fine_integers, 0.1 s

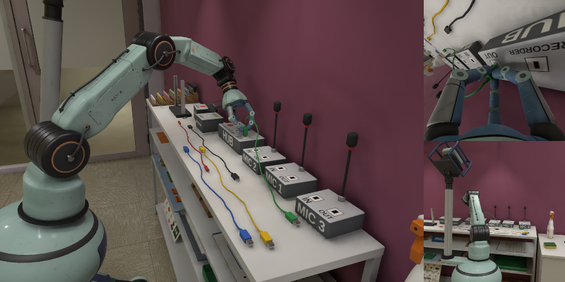R 543 169 84, 11 -62 -78, 87 44 -23, 7, tips 0 -14 145, 4 2 141, -14 9 146. Base. Camera 113 -781 424, 29 89 -35, 95 -31 0
54300,16866,8447,12738,22853,-7192,698,0,-1420,14532,367,187,14070,-1372,853,14565,0,0,0

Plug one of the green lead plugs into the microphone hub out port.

54327,16825,8239,12733,22884,-7190,0,0,-420,14132,67,87,13970,-272,-147,13964,-10,-6,0
